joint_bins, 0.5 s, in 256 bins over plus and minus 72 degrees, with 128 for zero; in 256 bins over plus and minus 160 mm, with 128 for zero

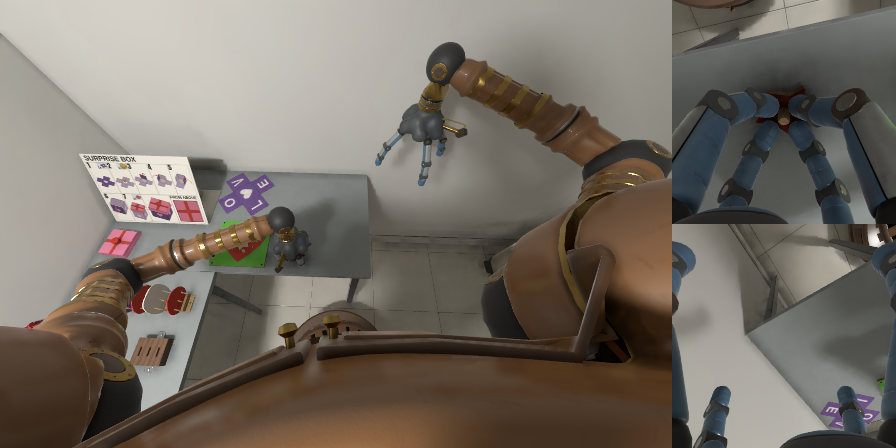R joints 67 79 -85 113 82 -99 -45, 611 -372 1129, 0 0 -100, 0 100 0, 195, tips 0 -110 179, 109 0 179, 0 109 179, -109 0 179. L joints 49 53 -116 117 46 -88 8, 457 80 828, 0 0 -100, -35 94 0, 21, tips 0 20 179, 20 0 179, 0 -20 179, -20 0 179. Torso joints 460. Base. Camera 101 -15 1686, 47 -9 -88, -19 -98 0

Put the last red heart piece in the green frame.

128 128 128 128 128 128 128 255 128 128 128 128 128 128 128 128 128 128 128 128 128 128 128 128 128 128 128 0 128 122 128 123 128 128 128 134 128 134 128 128 128 128 128 128
